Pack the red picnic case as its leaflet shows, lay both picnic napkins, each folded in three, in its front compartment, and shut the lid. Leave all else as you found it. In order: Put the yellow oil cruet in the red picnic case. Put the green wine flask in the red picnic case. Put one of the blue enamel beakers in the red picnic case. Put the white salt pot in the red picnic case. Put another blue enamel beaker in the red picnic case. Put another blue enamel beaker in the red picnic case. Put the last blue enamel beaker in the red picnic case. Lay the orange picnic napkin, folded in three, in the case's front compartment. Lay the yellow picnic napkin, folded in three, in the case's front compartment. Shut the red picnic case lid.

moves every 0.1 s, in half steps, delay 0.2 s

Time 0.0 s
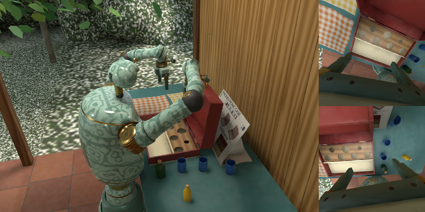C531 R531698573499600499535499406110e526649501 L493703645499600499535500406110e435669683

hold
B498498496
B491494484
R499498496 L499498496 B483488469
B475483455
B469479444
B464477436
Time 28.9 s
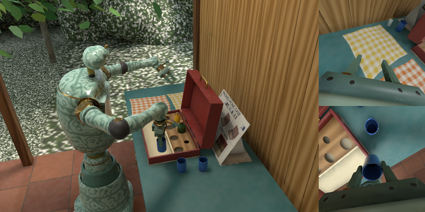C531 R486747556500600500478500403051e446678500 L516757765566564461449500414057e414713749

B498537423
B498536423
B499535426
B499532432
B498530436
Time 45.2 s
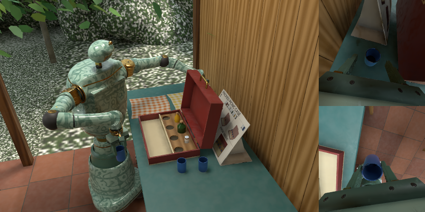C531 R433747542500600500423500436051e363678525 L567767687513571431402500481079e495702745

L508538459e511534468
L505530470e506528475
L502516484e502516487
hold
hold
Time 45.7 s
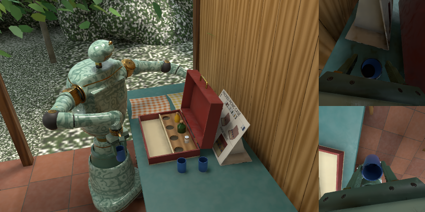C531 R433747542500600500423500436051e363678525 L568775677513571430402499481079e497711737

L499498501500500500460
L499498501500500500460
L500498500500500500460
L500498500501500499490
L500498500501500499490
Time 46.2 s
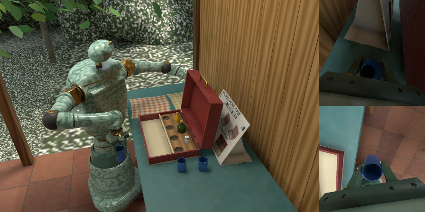C531 R433747542500600500423500436051e363678525 L568776675513571430402499481051e497711737

L499498501499500499490
L500496503
L503480509500498500500
L505458517
L508432528500496500500
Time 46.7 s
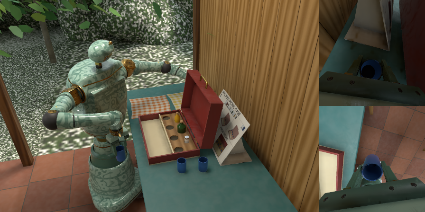C531 R433747542500600500423500436051e363678525 L568776675514570430402500481051e497711737

L512410538500496500500
L512400544499496501500
L512398544499496501500
L509398538500496500500
L505396537500496500500
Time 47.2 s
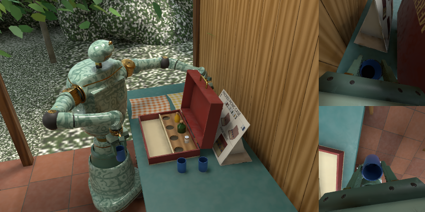C531 R433747542500600500423500436051e363678525 L571756684516571431403500477051e495703744

L501396535500496500500
L496396534500496500500
L491394531
L487394529500498500500
L477398531
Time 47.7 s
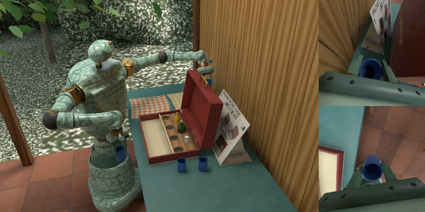C531 R433747542500600500423500436051e363678525 L573728694519571432404500473051e492695749

L464404532
L445418533499500501500
L426434529499496501500
L408450519500494500500
L395468503499496501500e426498559
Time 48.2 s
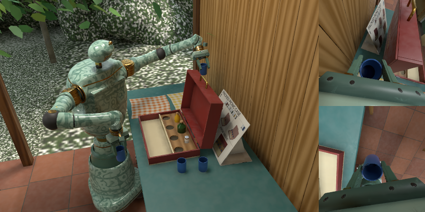C531 R433747542500600500423500436051e363678525 L564702703520571433404500471051e487690754

L389484487499506501500
L389494476499520501500
L391502463499528501500
L397510452499530501500
L412524437500530503500
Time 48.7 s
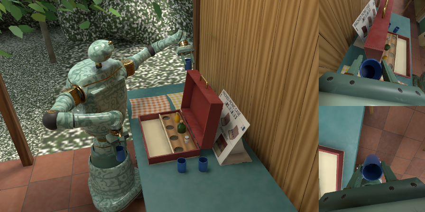C531 R433747542500600500423500436051e363678525 L537694703520571432404501473051e468689768

L427538423501530501500e504506499
L444548415500528500500e523510489
L456552410499526501500
L463552409499526501500
L463554409500526500500
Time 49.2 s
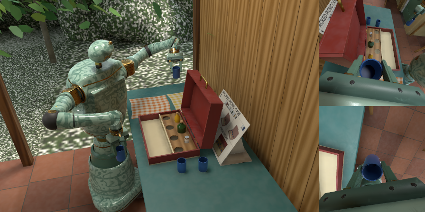C531 R433747542500600500423500436051e363678525 L515702685501571430400501499051e465690770

L463554411500524500500
L463554411499522501500
L463556409500524500500
L463554411499524499500
L461556410499524499500
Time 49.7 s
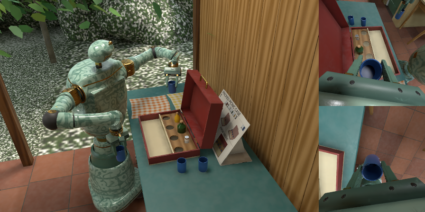C531 R433747542500600500423500436051e364678525 L506715663486571431402500519051e480690761

L461556410500524500500
L461556410499524501500e560520418
L463554411499522501500e553520414
L463554411500524500500e549526406
L463554414499522499500e539532405
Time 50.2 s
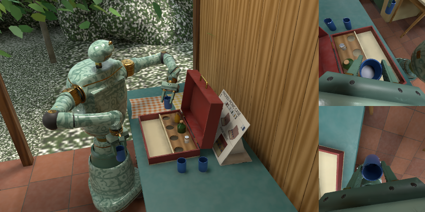C531 R433747542500600500423500436051e364678525 L495732636469571436410500543051e497695742

L469542433499518499500e526526423
L479528454500512500500
L488514478500506500500
L494504494
hold
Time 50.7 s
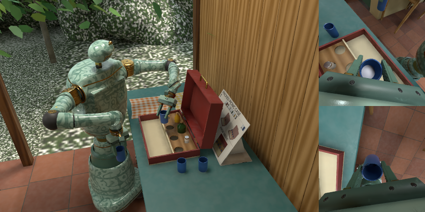C531 R433747542500600500423500436051e364678525 L487744617458571443419500559051e506701720

hold
hold
B501498505
B502494515
B504490526
B506487537
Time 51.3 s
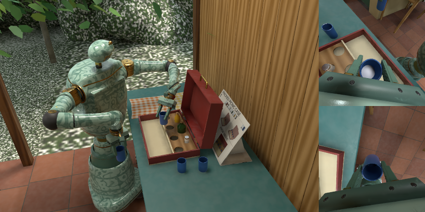C531 R433747542500600500423500436051e364678524 L487745616458571443419500559051e506702720

B508484546
B510480554
B511477562
B512476568
B513474573
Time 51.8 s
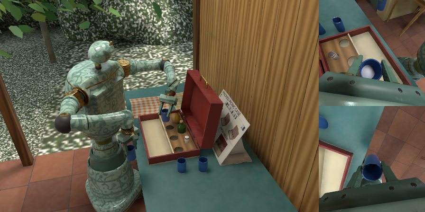C531 R447747543500600500432500427051e384678515 L490745623466571438412500548051e494702729

B514472577
B514472578
B514472578
B514473575
B514474573
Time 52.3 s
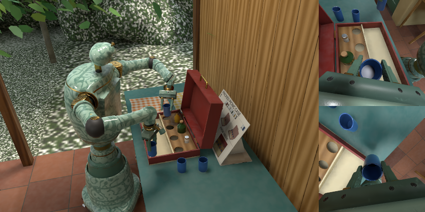C531 R478747550500600500457500409051e423678505 L496745640486571431402500519051e469702742

B512475568
B511478562
B510480555
B508483545
B506487536
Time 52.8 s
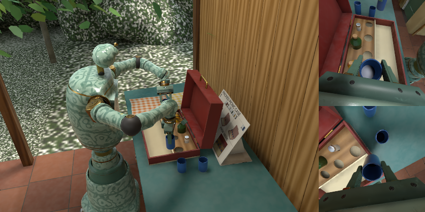C531 R503747565500600500483500401051e462678507 L496745656505571430400500492051e443702747

B504491525
B502495515
hold
hold
hold
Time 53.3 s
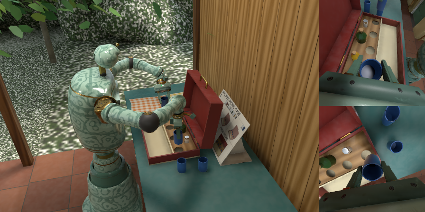C531 R513747574500600500495500400051e479678511 L494745663514571431402500480051e431702747

hold
R497504514500498500500 L501510501500494500500
R492508532500494500500 L504524507500486500500
R490516556500488500500 L507540513500476500500
R487522576500486500500 L508552514500468500500
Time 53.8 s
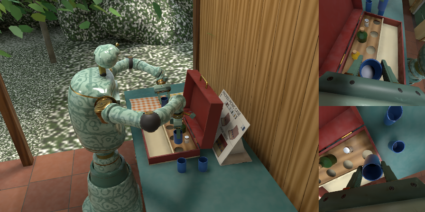C531 R512748575500600500496500400051e480678511 L495746663515571431402500478051e431702747

R484526587500484500500 L508546512499472499500
R484528590501482499500 L505530509501482499500
R484526587501482499500 L501514504501490499500
R485524580501484499500
R489520563501488499500 L499498501500500500500
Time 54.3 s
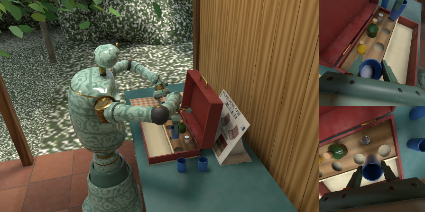C531 R508755597500600499511499401051e490681528 L497757666531571436410500457051e427706749

R492512541503494500500
R495504518501496501500
R498500504500498500500
R500498500
hold
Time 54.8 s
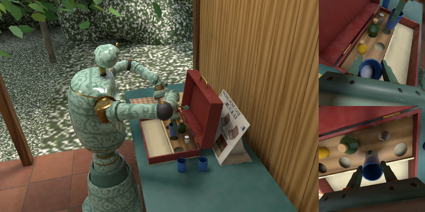C531 R506759610500600500519500402051e495683540 L497758666531571437410500456051e427706749

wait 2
R500514500 L499510493
R501530501 L500522486
R503538503 L500528480
R503538500 L500532480
R500538500 L500532486
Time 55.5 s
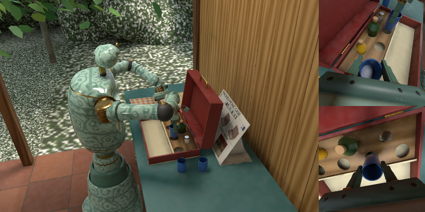C531 R506764610500600500519500402051e495685541 L497761664531571437410500456051e428708748

R500536500 L499532493
R500530500 L499532499
R499522499 L499530501
R497512500 L499526501
R497504500500500500515 L497522500
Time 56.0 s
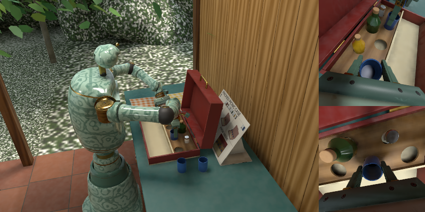C531 R507773610500600500519500402051e496691543 L497770661531571436410500456051e430713746

hold
L500502500
hold
L500502500500500500515
hold
hold
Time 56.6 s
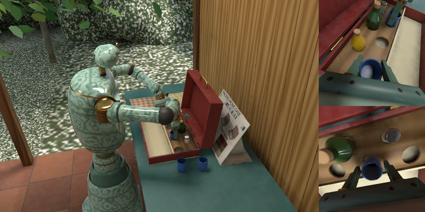C531 R506775610500600500519500402066e496693543 L497774662531571436410500456051e430715745

hold
R500496500
R501480499
R502460493500502500500 L499496501
R504440472500512500500 L497482500
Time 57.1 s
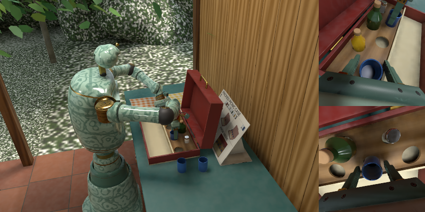C531 R506775610500600500519500402066e496692543 L497774662531571436410500456066e430715745

R507432446500522500503 L499466501e503476506
R512446425500528500500 L500446511506502503500
R516466413500534500500 L494438528513502505493
R521480409500536500500 L473464553525504509500
R525484410500536500503 L453496575536508515494
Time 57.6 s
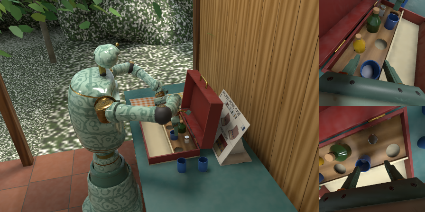C531 R509760599500600500505500400069e492684532 L497767663530572437410500456066e430710746

R532486415499536501500 L437512579542508518500
R537488417499538501500 L427516575542508518494
R544492422500536500500 L423516573541508517500
R551494423500536500503 L420516573542508518495
R558496428499536499500 L422514572542508518500
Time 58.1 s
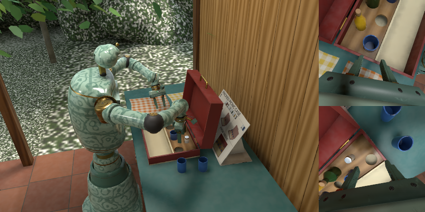C531 R517756576500600500470500405072e482683514 L484765681517591462407502462047e423700751

R565498432499536499500 L428512569541508517500
R567500434500536500500 L445508552531506512500
R568504432500536500503 L462506536520504509500
R561528439499532499500 L480502519511502506500
R549552450499526499500 L493500507506500503497
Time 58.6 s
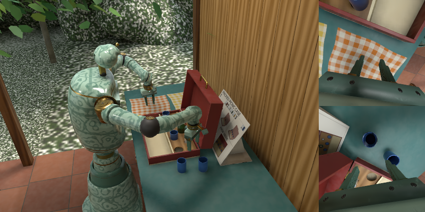C531 R534755556500600501439500421075e479685510 L465768699503600495405501469042e416697754

R530556471499516499500
R510546490
R500524500
R500508500
hold
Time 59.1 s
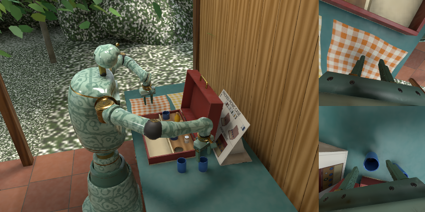C531 R545766545499600500424500435078e482691513 L462768701500600500405500470039e415696754

hold
hold
R499498501
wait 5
L497500500
hold
hold
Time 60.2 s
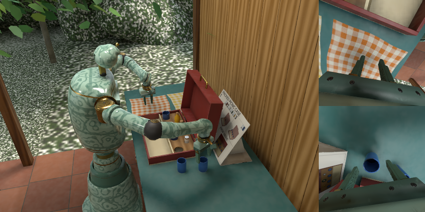C531 R545768545500600500425500434078e482691513 L462768701500600500405500470039e415696754

hold
R499518501
R500536503
R500540503
R498536504
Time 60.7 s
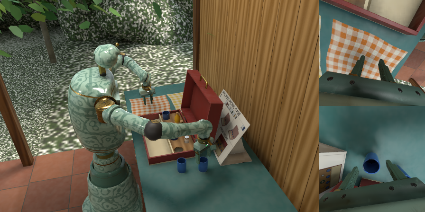C531 R545769545500600500425500434078e483692513 L462768701500600500405500470039e415696754

R497522503
R500506500
hold
R500500500500500500460
R497500500500500500460
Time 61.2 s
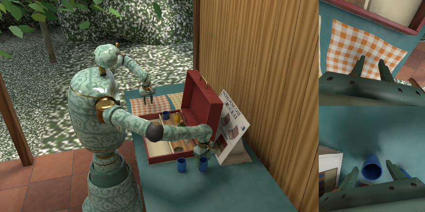C531 R545777546500600500425500434078e484696515 L462768701500600500405500470039e415696754

R497498500500500500460
R499498499500500500490
R500498500500500500490
R500498500500500500490
R500496500
R499482501
R496464504
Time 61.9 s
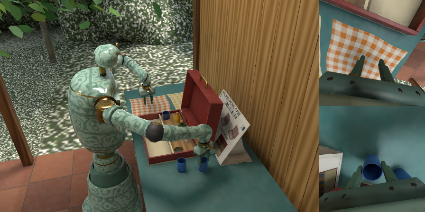C531 R545777546500600500425500434051e484696515 L462769701500600500405500470039e415696754

R484444515500496500500
R469432532500494500500
R455442548500490500500
R442458564499486501500
R435470568500486503500
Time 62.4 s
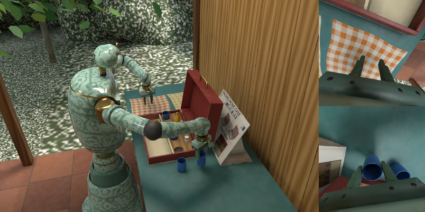C531 R541766549501600500426501433051e482690512 L462768701500600500405500470039e415696754

R435474571501486501500
R433476572501484501500
R435478571501484501500e510480516
R435484571501486501500e512484519
R440492565500486500500
